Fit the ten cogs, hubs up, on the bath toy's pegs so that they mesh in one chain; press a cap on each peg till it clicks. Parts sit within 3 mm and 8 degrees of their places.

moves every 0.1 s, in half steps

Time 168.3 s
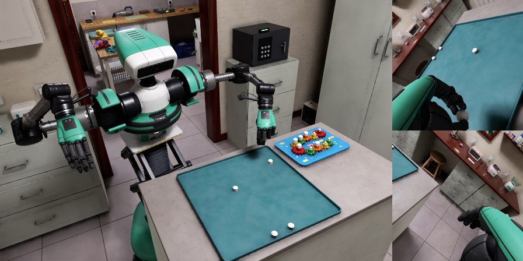C532 R403630430500600500549500413096t515488623i521606624m504606625r487607622l472604602e329631481 L562676503500600500513500599013t515470624i524441626m506441626r490458559l479459554e552637608

L615498542500462500500
L611500544501462498500i499504499
L610500546501462498500t501492498m500504498r500500499l500500499
L610500546498462499500t501491498i499505499
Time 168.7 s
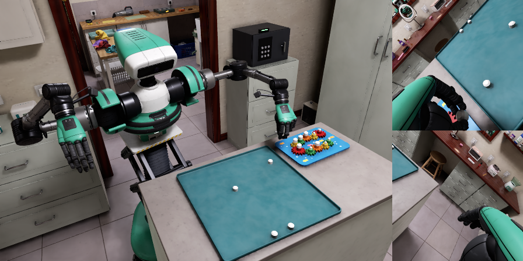C532 R403630430500600500549500413096t515488623i521606624m504606625r487607622l472604602e329631481 L583676511499600500488500599013t515470624i524441626m506441626r490458559l479459554e550634612

L610498546498462499500r500500498
L607500549501462498500
L605500549501462498500
L605500549501462498500
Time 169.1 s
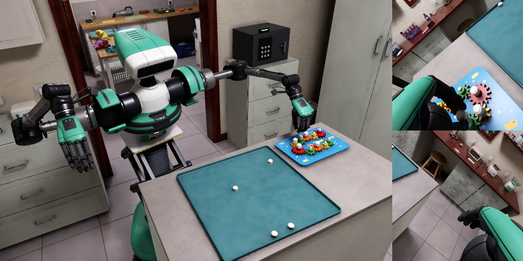C532 R403630430500600500549500413096t515488623i521606624m504606625r487607622l472604602e329631481 L609676522499600500458500591013t515469624i524442626m506441625r490458558l479459553e550635612

L603500548501462498500
L599504548501464498500
L589508544501466498500
L573514535500472500500e510508475
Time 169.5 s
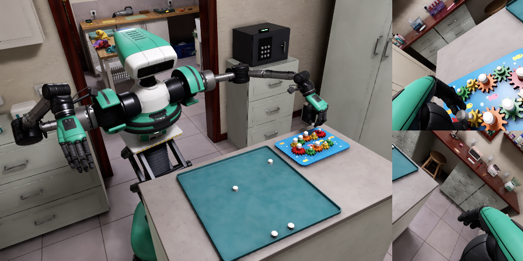C532 R403630430500600500549500413096t515488623i521606624m504606625r487607622l472604602e329631481 L627676531499600500439499579013t515469624i524442626m506441625r490458558l479459553e553638607

L555520526500480497500
L533518516500488497500
L514518508501494498500
L506510502t500493498i499504498
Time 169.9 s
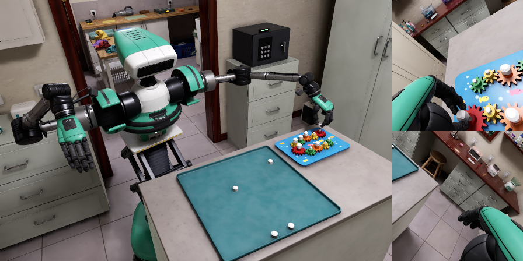C532 R403630430500600500549500413096t515488623i521606624m504606625r487607622l472604602e329631481 L637680536499600500429500570013t515469624i524442626m506441625r490458558l479459553e554639604

Lt500494499m500503499r500500501
Ll500500501
Li500503499
L500500500r500500501
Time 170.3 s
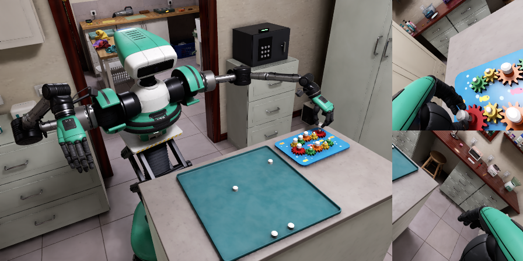C532 R403630430500600500549500413096t515488623i521606624m504606625r487607622l472604602e329631481 L638681537500600500428500570014t515470625i524442626m507441625r490458559l478459553e554639604

L501508498
L500514497
L500516497
L500512500
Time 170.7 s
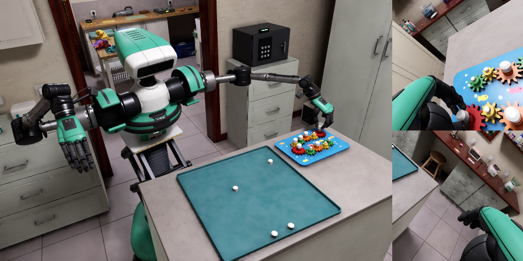C532 R403630430500600500549500413096t515488623i521606624m504606625r487607622l472604602e329631481 L638683536500600500428500570013t515470625i524442626m507441626r490458559l478459554e554639603

L500512500
L499510502
L500506500
L500502500
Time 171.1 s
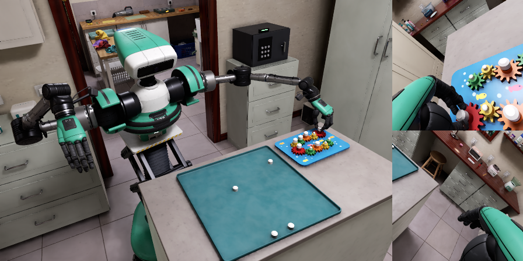C532 R403630430500600500549500413096t515488623i521606624m504606625r487607622l472604602e329631481 L638685536500600500428500570013t515470625i524442626m507441626r490458559l478459554e554640604

hold
hold
L500502500t501488497i499505499m500505498
L499504502t502482494i498508497m499508496
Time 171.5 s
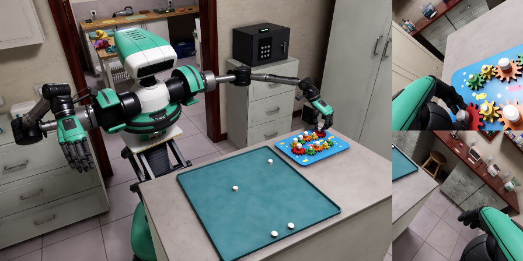C532 R403630430500600500549500413096t515488623i521606624m504606625r487607622l472604602e329631481 L638686536500600500428500570013t515470625i524442626m507441626r490458559l478459554e554640604

L499510502t502479493i498510497m499509496r500500498l500499499
L500516500i498510496l500499498
L500518500t502479493i498511496m500510496r500499498
L500520500502500501500t502477491i497512495m500511495r500499498
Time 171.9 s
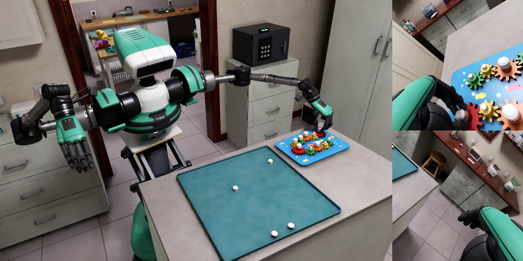C532 R403630430500600500549499413096t515488623i521606624m504606625r487607622l472604602e329631481 L638686536501600500428501570011t515468624i524442626m506442625r490458558l478459552e554640604

L500520500t503474490i497513495m499512494l500500499
L500516500t503473489m499513494
L500508500
L500500500
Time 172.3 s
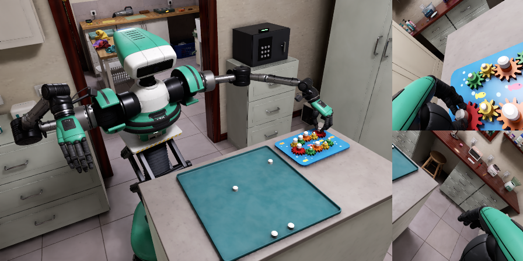C532 R403630430500600500549500413096t515488623i521606624m504606625r487607622l472604602e329631481 L638687537501600500428501570011t515468624i524442626m506442625r490457556l478459551e554640604

L500496500
L500492500
Lt503476491i497512495m499511495
Lt502480493i497511496m499510496
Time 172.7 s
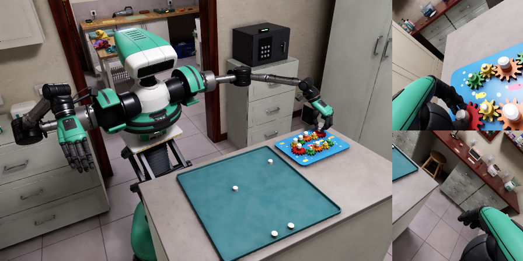C532 R403629430500600500549500413096t515488623i521606624m504606625r487607622l472604602e329631481 L638686536500600500428500570011t515468624i524442626m506442625r490457556l478459551e554640604

Lt502477491i497512495m499511495
Lt503474490i497513495m499512494
Lt502479492i498511496m499510495
L500496500t501493498i499504499m500503499
L500498500t500501500i500499500m500499500
L500496500t500501500i500499500m500499500
L497488500t500501500i500498500m500498500
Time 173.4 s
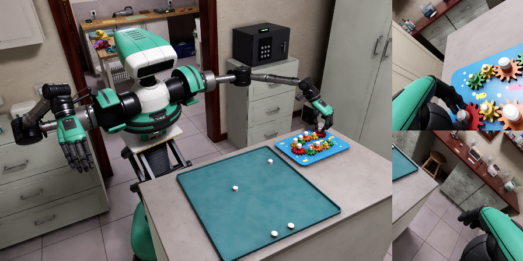C532 R403630430500600500549500413096t515488623i521606624m504606625r487607622l472604602e329631481 L638686536500600500428500570016t515470624i524440626m506440626r490457556l478459551e554640604

L497476500t500502500i500498500m500498500
L496464499t500505500i500493500m500494500r500501501l500501501
L478462487500502500500t500510500i500489500m500489500r500502504l500500503
L455464470500504500500t500507500l501501503
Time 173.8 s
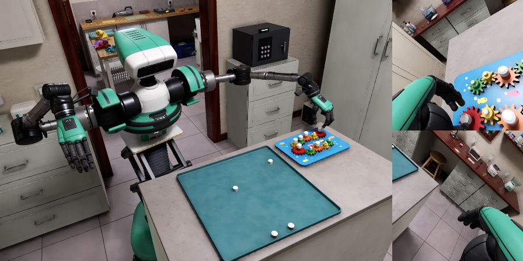C532 R403630430500600500549500413096t515488623i521606624m504606625r487607622l472604602e329631481 L635679534500600500429500570031t515477624i524431626m506431626r490459559l478459553e554639604

L427474454500506500500r500501507l501501506
L408482440500508500500
L395492433502510501500r500500504
L394498432502510501500i500500499r500500502
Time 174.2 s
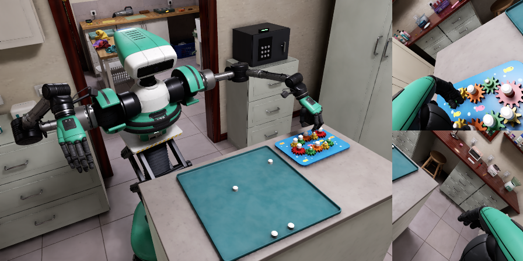C532 R403630430500600500549500413096t515488623i521606624m504606625r487607622l472604602e329631481 L616675522501600501433500574036t515479624i524428626m506428626r490459565l478460558e552636609

L392500431499510502500l500500501
L393500429499510502500
L392500431499510502500l500501501
L392502431499508502500
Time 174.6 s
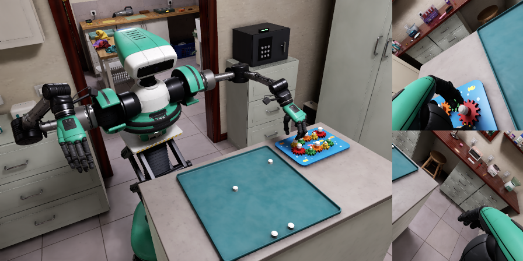C532 R403630430500600500549500413096t515488623i521606624m504606625r487607622l472604602e329631481 L593675508501600500438500579036t515479624i524428625m506428626r490460566l478461559e552637608

L395506431500508503500
L400512434502510501500e516518460
L414526444500508500500l501500500
L432542457500506500500
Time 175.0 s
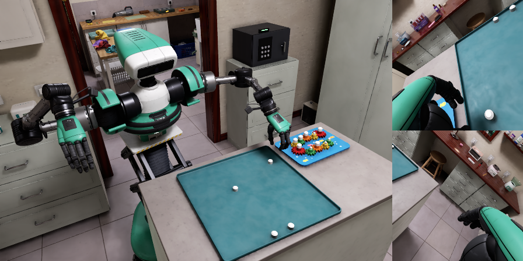C532 R403630430500600500549500413096t515488623i521606624m504606625r487607622l472604602e329631481 L574680495501600500443500582036t515479624i524428625m506428626r490460566l479461559e555641600

L456550472499504502500
L474548484
L487536494
L495524497500502500500
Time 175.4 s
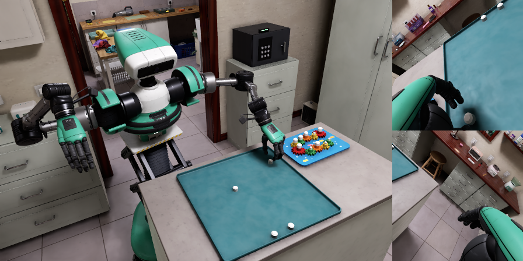C532 R403630430500600500549500413096t515488623i521606624m504606625r487607622l472604602e329631481 L569688492500600500444500583036t515479624i524428625m506428626r490460566l479461559e556644598

L498512499
L500504500
hold
hold
L500516503t500495500i500504500m500506500
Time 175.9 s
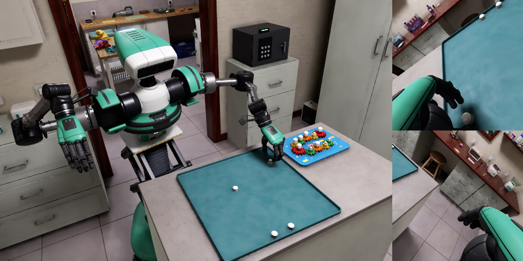C532 R403630430500600500549500413096t515488623i521606624m504606625r487607622l472604602e329631481 L569689491500600500444500583036t515479624i524428625m506428626r490460566l479461559e556644597

L500530503
L500528503t500495500i500504500m500506499
L502516501t500495500i500504500m500506499
Lt500496500i500504500m500505500
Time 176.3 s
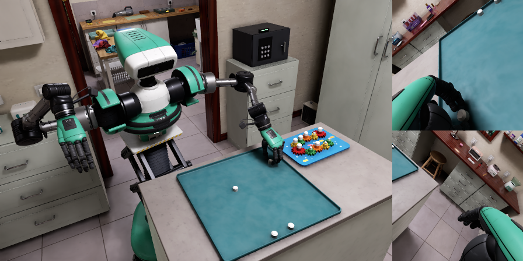C532 R403630430500600500549500413096t515488623i521606624m504606625r487607622l472604602e329631481 L569694492500600500444500583025t515474624i524433625m506435625r490460566l479461559e555645598

Lt500496500i500504500m500504500
Lt500496500i500504500m500504500
Lt500496500i500504500m500505500
L500500500t499500500i500504500m501500500
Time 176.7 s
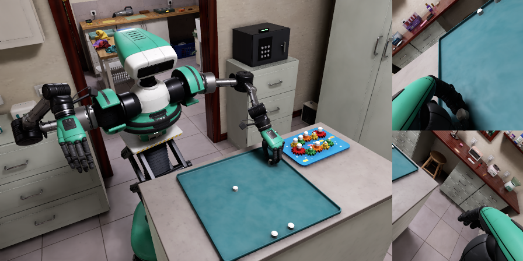C532 R403630430500600500549500413096t515488623i521606624m504606625r487607622l472604602e329631481 L569695492500600500444500583016t516469625i524438625m506440625r490460566l479461559e555645598

Li500505500m500499500
Lt500495499i499500500m500502499
Lt501490498i499501499m499505499r500500498l500500498
L500500500t501493498i499500499m500504499r500500497
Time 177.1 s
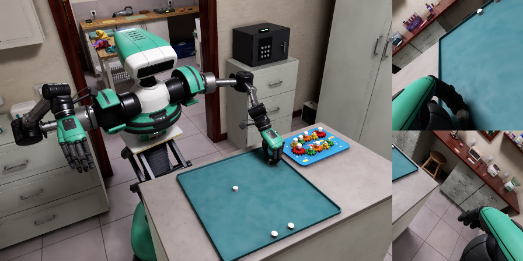C532 R403630430500600500549500413096t515488623i521606624m504606625r487607622l472604602e329631481 L569695492500600500444500583014t515469625i524439625m506441626r490460565l479461559e555645598

Li500502499l500500497
L500496500r500500497
L500492500l500499498
L503478500t500494499r499499498
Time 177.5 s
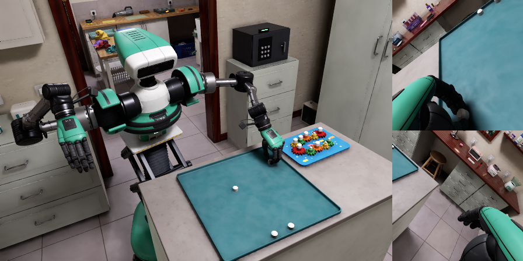C532 R403630430500600500549500413096t515488623i521606624m504606625r487607622l472604602e329631481 L569694492500600500444500583014t516468624i524439625m507441626r491460562l479461556e555645598

L509462501500498500500l500499498
L524448505500496500500r500499498
L547440509500494500500
L577438513500492500500
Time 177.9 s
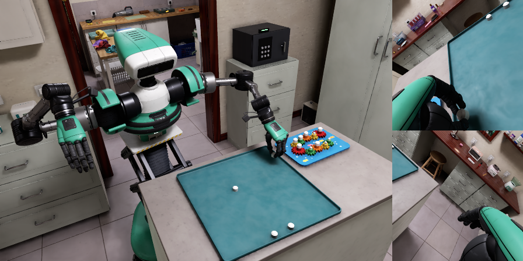C532 R403630430500600500549500413096t515488623i521606624m504606625r487607622l472604602e329631481 L574684493500600500442500582014t516468625i524439625m507441626r490459559l478460554e556643598

L601446517500488500500t500493498
L616460523500484500500i499503499m499504498
L621476529500482500500l500499499
L619490540500482500500t500493498m500505498r500499499
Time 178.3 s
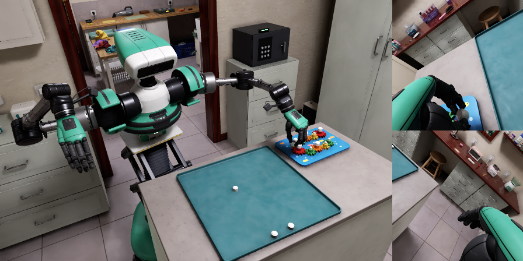C532 R403630430500600500549500413096t515488623i521606624m504606625r487607622l472604602e329631481 L597676497499600500434500575013t516468624i524439625m506441625r490458559l478459554e556642596

L616496550500482500500
L607498566500478497500r499499499e499488509
L593500583500476497500
L575502592500478497500
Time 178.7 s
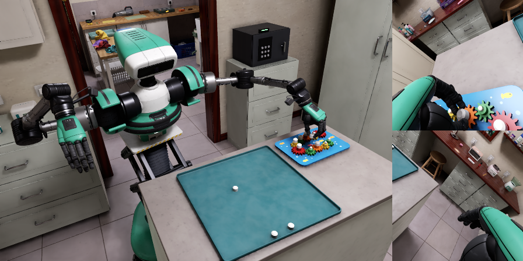C532 R403630430500600500549500413096t515488623i521606624m504606625r487607622l472604602e329631481 L617675508499600500425500566013t516468624i524439625m507441625r490457558l478459553e556641597

L553508591500480500500
L535512579500484500500
L523518561501488498500
L513522541501492498500
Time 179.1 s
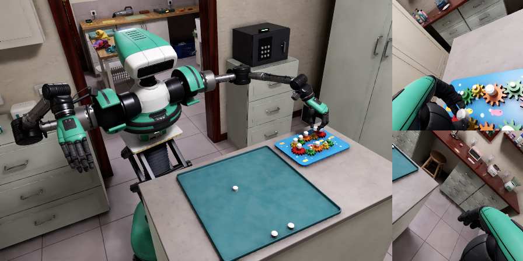C532 R403630430500600500549500413096t515488623i521606624m504606625r487607622l472604602e329631481 L627677526500600500417500556013t516468624i524439625m507441625r489457558l478459553e553638605

L507520525
L503512510500498500500
L500504503
L500500500
